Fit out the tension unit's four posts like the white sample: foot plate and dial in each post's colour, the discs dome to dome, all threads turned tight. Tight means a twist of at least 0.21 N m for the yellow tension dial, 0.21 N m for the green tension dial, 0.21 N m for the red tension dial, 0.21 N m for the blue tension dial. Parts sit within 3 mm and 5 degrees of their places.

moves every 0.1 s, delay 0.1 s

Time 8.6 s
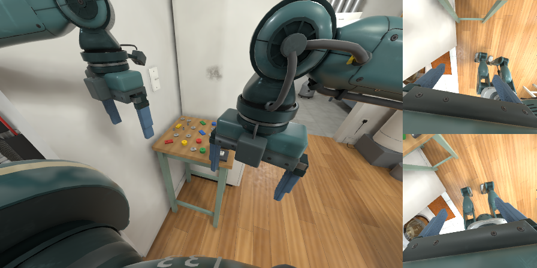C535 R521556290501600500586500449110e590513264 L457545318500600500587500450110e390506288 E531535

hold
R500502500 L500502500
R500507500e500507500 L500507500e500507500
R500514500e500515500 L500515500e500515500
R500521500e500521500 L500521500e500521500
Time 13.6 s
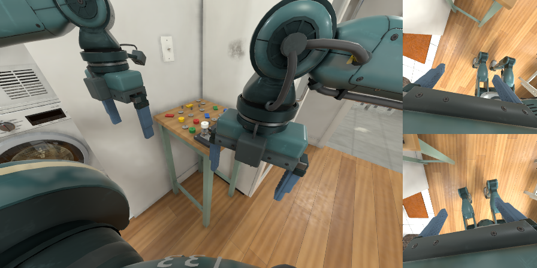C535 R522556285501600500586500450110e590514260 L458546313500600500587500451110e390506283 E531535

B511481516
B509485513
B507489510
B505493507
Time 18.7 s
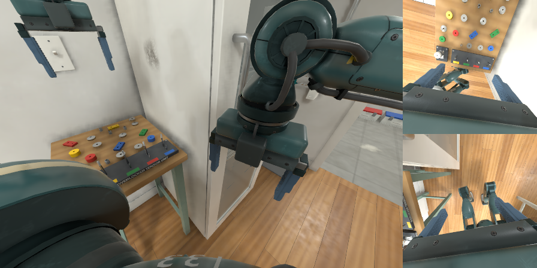C536 R520556291500600500586500449110e589513266 L425518343500600500574500567110e396491279 E531535

B506497500
hold
hold
hold
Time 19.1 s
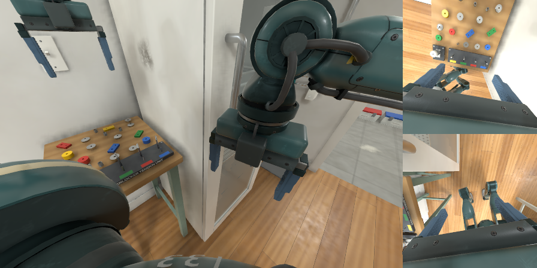C536 R521555290501600500585500447110e590513264 L427518344500600500576500565110e397491282 E531535

hold
E502500
E519500
E548501
E581502
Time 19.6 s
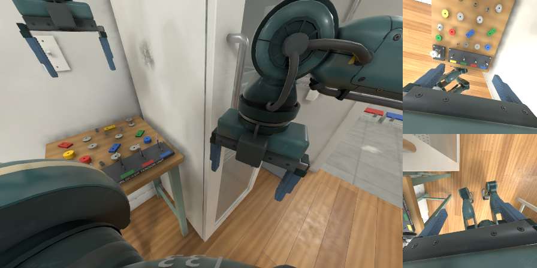C536 R522555290501600500585500447110e590513263 L428518345500600500576500565110e397491282 E531535

E604502
E609502
E592501
E560501
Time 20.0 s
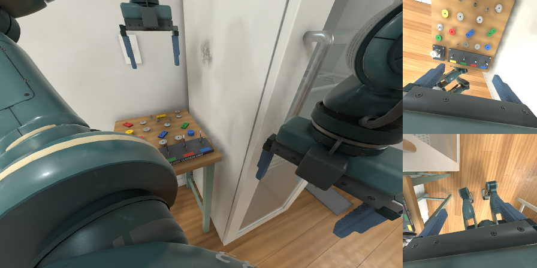C536 R540555280501600500564500423110e597513234 L468518360500600500592500538110e419491310 E553536

hold
hold
hold
hold
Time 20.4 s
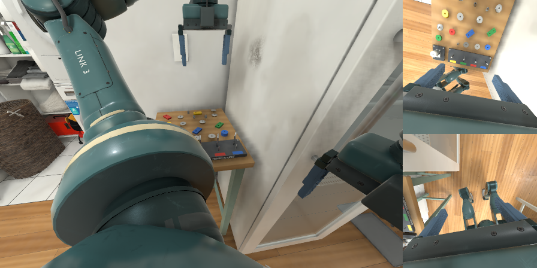C536 R554557273501600500543500410110e597514213 L504519369500600500599500514110e445493332 E565536

hold
hold
L499507507500500500460
L498515515500500500460
L497524526500500500460e501506507
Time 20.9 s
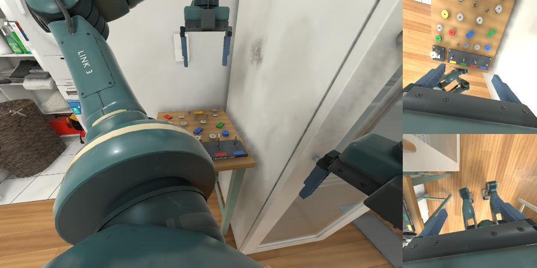C536 R555557272501600500542500409110e597514213 L505521370500600500599500513103e445493333 E565536

L496530533501500500463e503504506
L496535538502500501500e503509511
L496537539502500500500e503515516
L496537539503500500500
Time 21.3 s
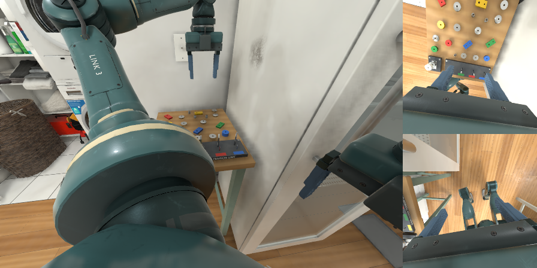C536 R555557272501600500542500409110e597514213 L503534384500600501599500513067e446497337 E565536

L495536539503500500500
L495536539503500501500
L495536539503500501500
L495536539503500500500
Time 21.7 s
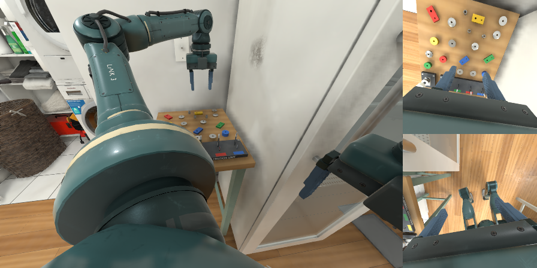C536 R555557272501600500542500409110e597514213 L501550400499600504599500513062e448504344 E565536

L495536539504500500500
L496536539
L496536539503500501500
L496537539503500500500
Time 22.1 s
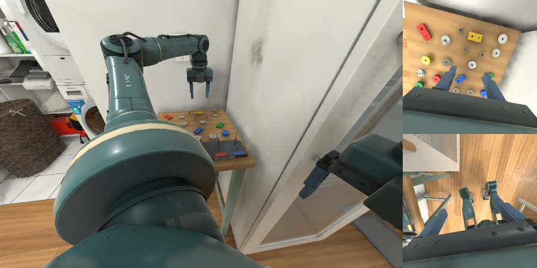C536 R555557272501600500542500409110e597514213 L499565416499600508599500513062e453512352 E565536

L497537538503501500500
L497537534503501500500
L498537531
L499531522
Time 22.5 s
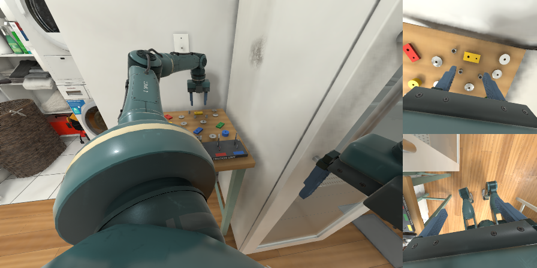C536 R555557272501600500542500409110e597514213 L497581431498599511599501512062e462521358 E565536

L501525513
L502514506
L501506502
hold
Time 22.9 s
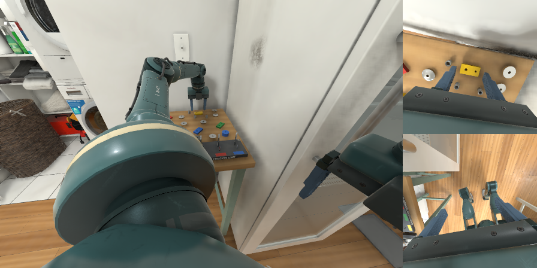C536 R555557272501600500542500409110e597514213 L496590436498599511599501512062e469525361 E565536

hold
hold
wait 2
L500505500
L500511500
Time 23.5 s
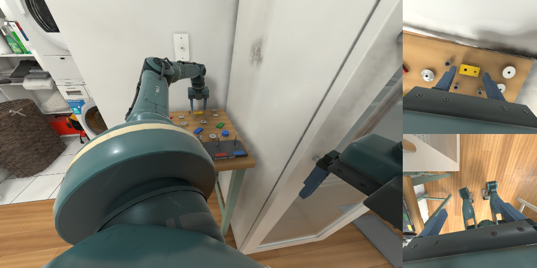C536 R555557272501600500542500409110e597514213 L497590436498599512599500512062e469525361 E565536

L500514500500499500500
L500512500
L500508500
hold
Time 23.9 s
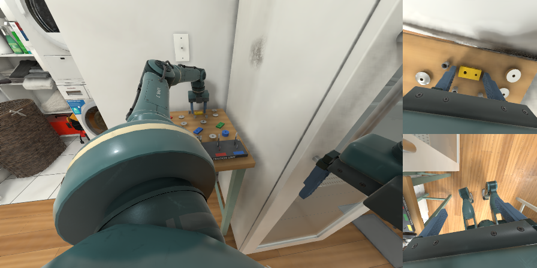C536 R555557272501600500542500409110e597514213 L497595436498599512599500513062e469527361 E565536

hold
L500499500500500501492
hold
L500500500500500500492
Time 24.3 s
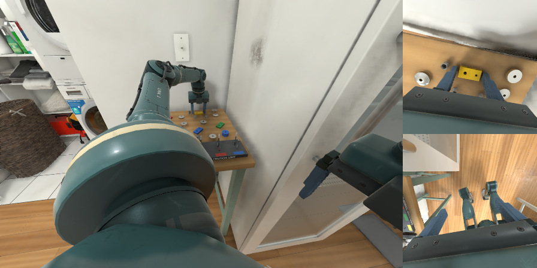C536 R555557272501600500542500409110e597514213 L497595436497599512599501512054e469527361 E565536

L500500500500500500492
L500500500500500500492
hold
hold
L500500500500500500492
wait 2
L499490498
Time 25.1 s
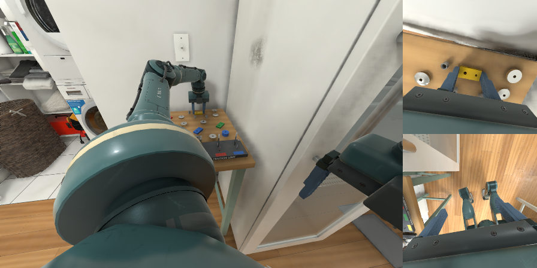C536 R555557272501600500542500409110e597514213 L497595436497599512599501513049e469527361 E565536

L498481495500501500500
L497480488500503500500
L496485483500506500500
L497488480500507500500
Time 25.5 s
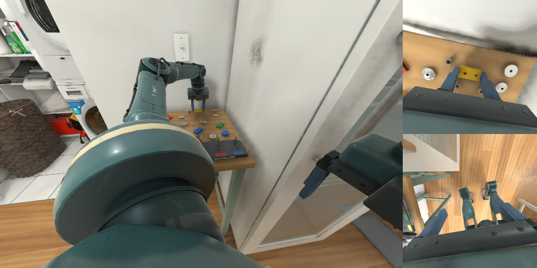C536 R555557272500600500542500409110e597514213 L496590434498599512599501511049e465525360 E565536

L498488479500508500500e474500491
L498489476500511500500e478486488
L496489472500515500500e478476484
L494491468500517500500
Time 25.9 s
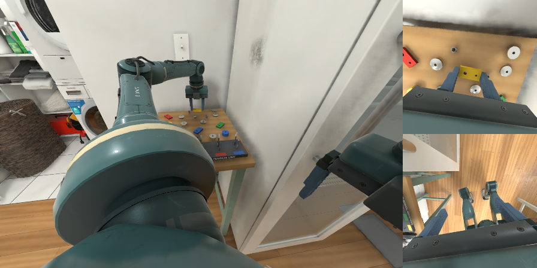C536 R555557272500600500542499409110e597514213 L496585425500599513600501498049e453524356 E565536

L493491463499521500500
L493490455499528501500
L492489448499534501500
L491489444499537500500
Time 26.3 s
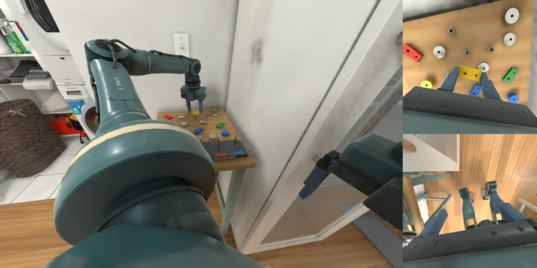C536 R555557272500600500542499409110e597514213 L493581409503599512594501466049e443513346 E565536

L492489443499538500500
L492489443499538500500
L492489443499537501500
L491489444500535501500
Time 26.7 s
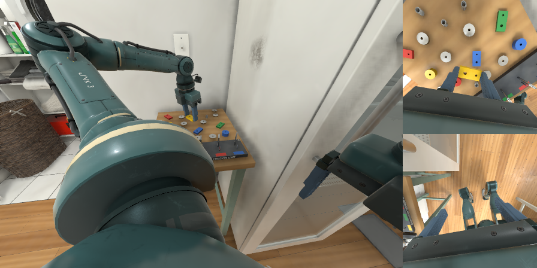C536 R555557272500600500542499409110e597514213 L490577385509599508564501423049e430508331 E565536

L491490444499531500500e475507466
L492492444499526500500e472522470
L492496449499519501500e472533477
L493501460500510501500e480531484
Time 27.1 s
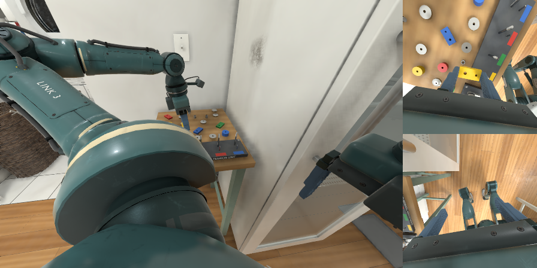C536 R555557272500600500542500409110e597514213 L486573362512599503524500403049e418511317 E565536

L495503474e489521490
L498502488e495510496
hold
hold
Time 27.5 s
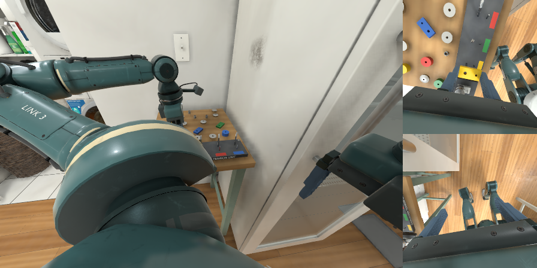C536 R555557272501600500542500409110e597514213 L485573350512599502516500401049e412521312 E565536

hold
hold
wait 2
L500502500e499504501
L501504500e499509504
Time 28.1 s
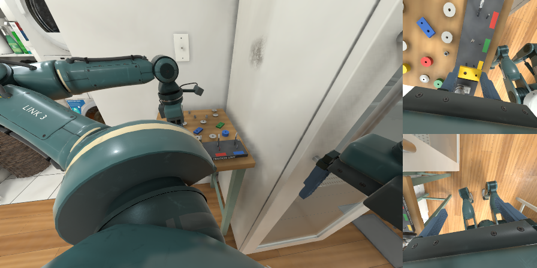C536 R555557272501600500542500409110e597514213 L485573350511599502516500401049e413521312 E565536

L501504500e498511504
L500504500e499510504
L500504500
L500504500
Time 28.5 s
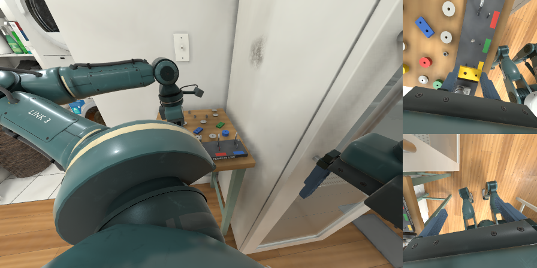C536 R555557272501600500542500409110e597514213 L485575350512599502516500401049e412524313 E565536

L500504500
L500504500
hold
L500501500
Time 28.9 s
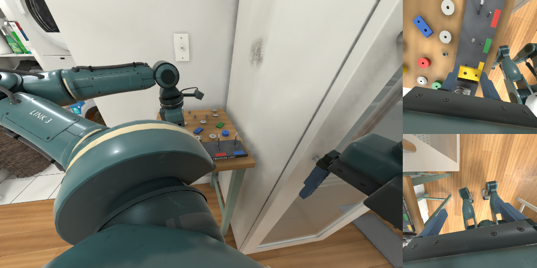C536 R555557272501600500542500409110e597514213 L485577350511599502516500401049e412525314 E565536

hold
hold
L500506500
L500512500
L500518500
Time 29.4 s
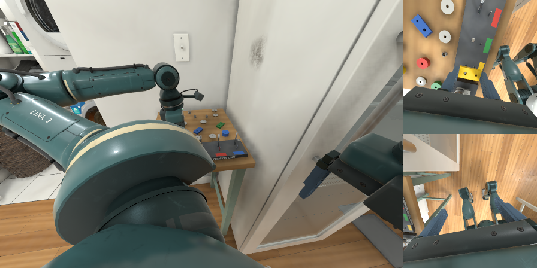C536 R555557272501600500542500409110e597514213 L485578350511599502516500401049e412525314 E565536

L500519500
L500517500
L500512500
L500506500
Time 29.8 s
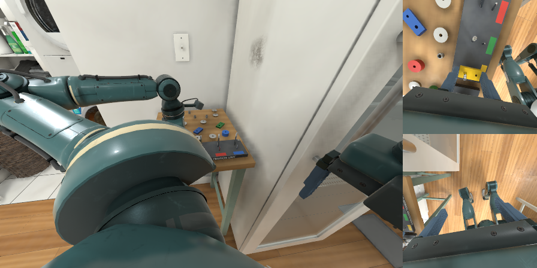C536 R555557272501600500542500409110e597514213 L485586349512599502516500401049e412525314 E565536

hold
hold
L500505500
L500510500
L500511500
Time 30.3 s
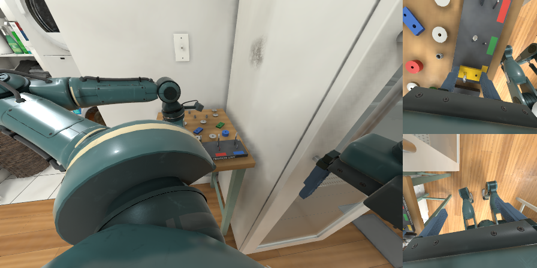C536 R555557272501600500542500409110e597514213 L485587349512599502516500401049e412525314 E565536

L500509500
hold
hold
hold
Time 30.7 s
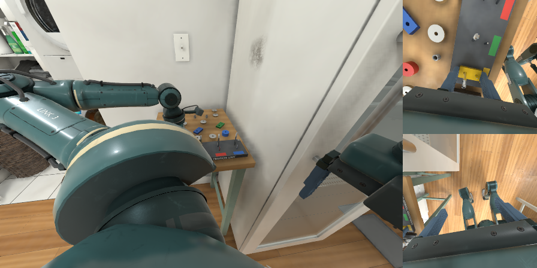C536 R555557272501600500542500409110e597514213 L485591349512599502516500401049e412525315 E565536

hold
hold
L500500500500501500512
hold
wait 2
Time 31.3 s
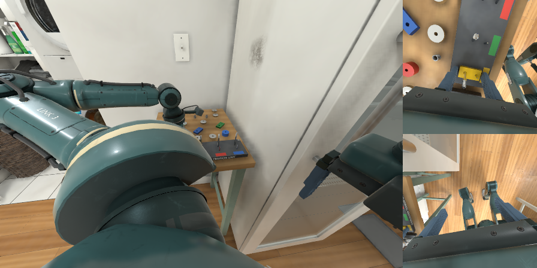C536 R555557272501600500542500409110e597514213 L485591349512599502515500401059e412525315 E565536

hold
hold
L500489500500500500492
L500477500500498500500e498501497
L499465501500492500492e499499496
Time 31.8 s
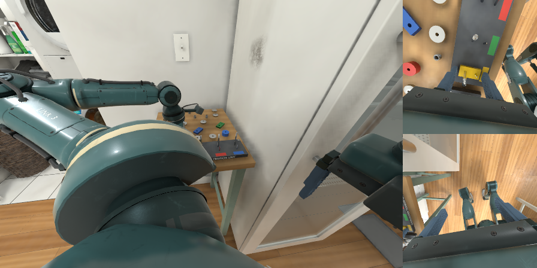C536 R555557272501600500542499409110e597514213 L485588349512599502515500401053e412525314 E565536

L498461505500484500492
L492468518499477501492
L487480532499471502494
L482494544499464502500
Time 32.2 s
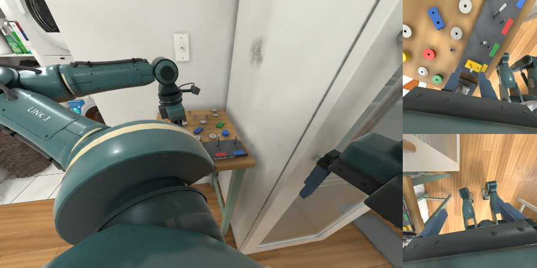C536 R555557272501600500542500409110e597514213 L483574355510599504539500408039e412523313 E565536

L479503550499458502500
L478508552498454501500e511491518
L478509552498452501500e513494522
L478509551498452501500
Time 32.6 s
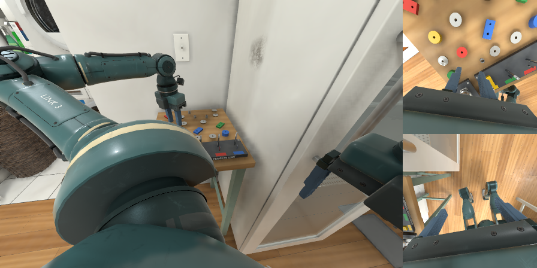C536 R555557272501600500542500409110e597514213 L474575375504600506585500448039e417517319 E565536

L478509550498452501500
L478509551498452501500
L478509552498453500500
L479509552498456500500
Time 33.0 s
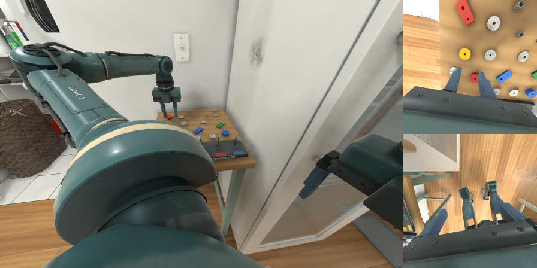C536 R555557272501600500542500409110e597514213 L465579396499600503599501514039e424516330 E565536

L479510553499459499500
L479514552499465499500
L480517548500473500500
L486521534500485500500
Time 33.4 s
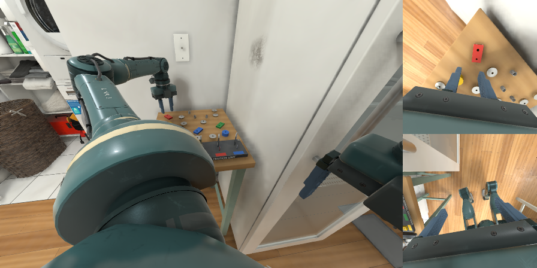C536 R555557272501600500542500409110e597514213 L456583417500600499577501564039e434522343 E565536

L492521519
L497513508501499501500
L499504503
hold
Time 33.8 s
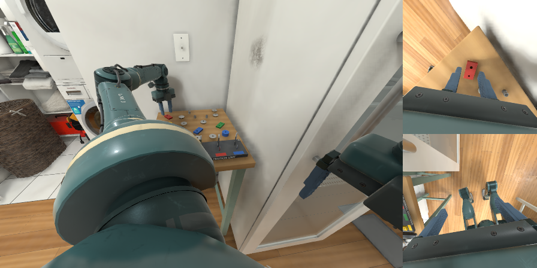C536 R555557272501600500542500409110e597514213 L453590424499600500571501570039e441530350 E565536

hold
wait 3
L500507501
L500513502
L501515502500501500500
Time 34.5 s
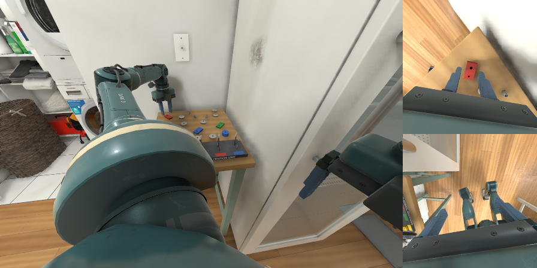C536 R555557272501600500542500409110e597514213 L453591425499600500571501570039e441530351 E565536

L501513501
L501508500
hold
hold
